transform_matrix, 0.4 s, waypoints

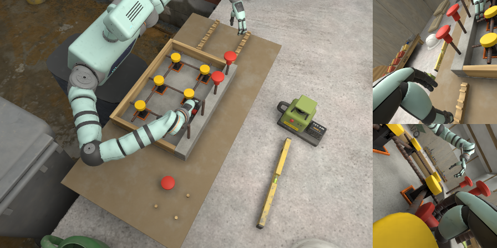R 591 -65 242, 17 35 -92, -3 93 35, 20, tips 13 21 105, 17 54 106, 3 54 106. L 587 346 363, 0 0 -100, -82 57 0, 54, tips 13 -6 104, 17 -73 105, 4 -73 105. Base. Camera 843 -592 1217, -22 41 -88, 88 48 0
right matrix: -0.986 -0.031 0.165 0.591 0.030 0.935 0.353 -0.065 -0.165 0.353 -0.921 0.242; gripper: 0.020; thumb: 0.013 0.021 0.105; index: 0.017 0.054 0.106; middle: 0.003 0.054 0.106
left matrix: -0.569 -0.822 -0.002 0.587 -0.822 0.569 -0.002 0.346 0.003 0.001 -1.000 0.363; gripper: 0.054; thumb: 0.013 -0.006 0.104; index: 0.017 -0.073 0.105; middle: 0.004 -0.073 0.105
base: 0.000 0.000 0.000

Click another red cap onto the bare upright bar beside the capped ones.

right matrix: -0.986 -0.017 0.165 0.591 0.042 0.936 0.349 -0.065 -0.161 0.351 -0.922 0.257; gripper: 0.000; thumb: 0.014 0.036 0.101; index: 0.017 0.045 0.102; middle: 0.003 0.048 0.103
left index: 0.017 -0.072 0.105
